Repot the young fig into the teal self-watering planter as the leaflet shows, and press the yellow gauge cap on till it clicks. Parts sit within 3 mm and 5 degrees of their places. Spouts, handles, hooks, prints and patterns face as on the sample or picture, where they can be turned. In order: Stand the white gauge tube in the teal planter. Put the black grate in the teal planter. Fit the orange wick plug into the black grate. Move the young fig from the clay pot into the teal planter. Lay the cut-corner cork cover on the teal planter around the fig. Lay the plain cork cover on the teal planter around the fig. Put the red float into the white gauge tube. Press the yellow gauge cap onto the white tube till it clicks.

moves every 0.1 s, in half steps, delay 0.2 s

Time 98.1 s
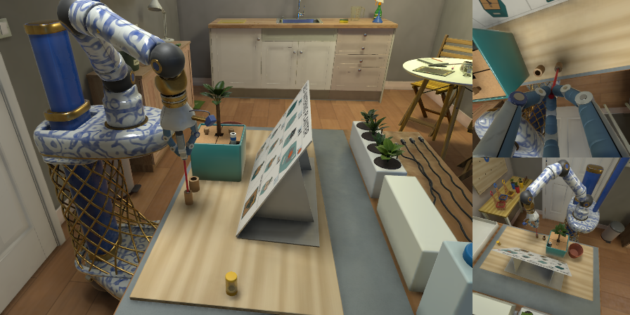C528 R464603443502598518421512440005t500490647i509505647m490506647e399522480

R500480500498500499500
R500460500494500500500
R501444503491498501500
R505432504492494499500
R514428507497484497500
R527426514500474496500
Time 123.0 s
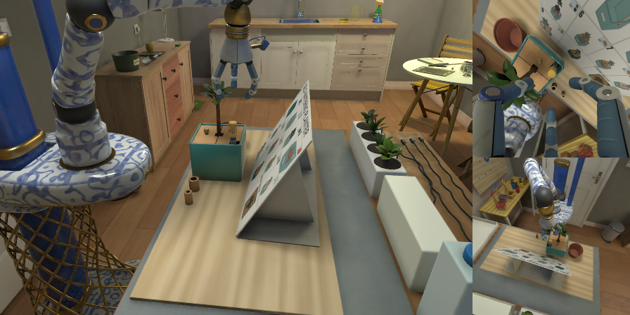C528 R498571473494599513504514401065t500460647i535520646m465520647e427514435

hold
hold
hold
R506494485
R514488469
R519484454
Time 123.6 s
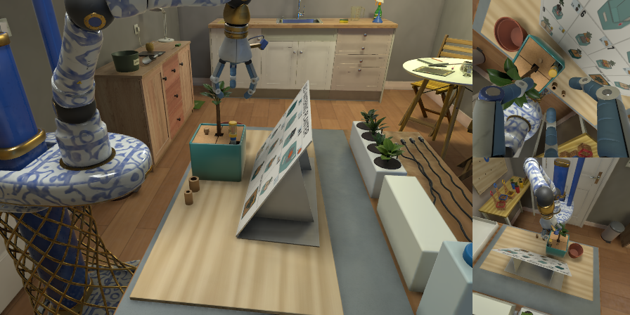C528 R498571473493599513504514401065t500460647i535520646m465520647e426513435

R523480449
R520482456
R514488469
R506494483
hold
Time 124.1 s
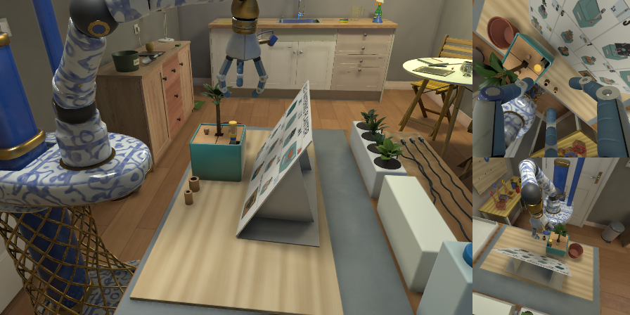C528 R503567461493599514504514401065t500460647i535520646m465520647e429516433

hold
hold
hold
hold
hold
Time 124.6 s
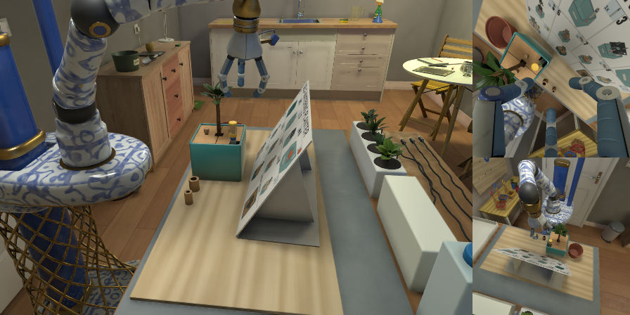C528 R503566460493599514504514401065t500460647i535520646m465520647e429517433

hold
hold
hold
hold
hold
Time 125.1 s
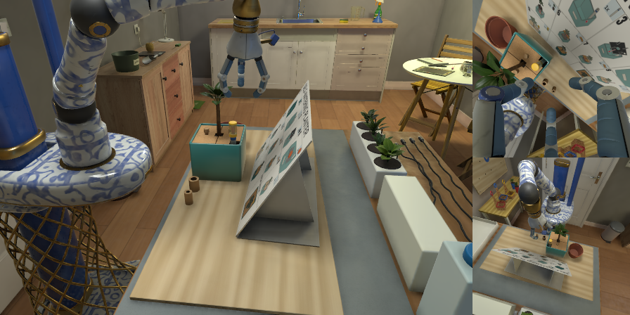C528 R503566460493599513504514401065t500460647i535520646m465520647e429517433

done
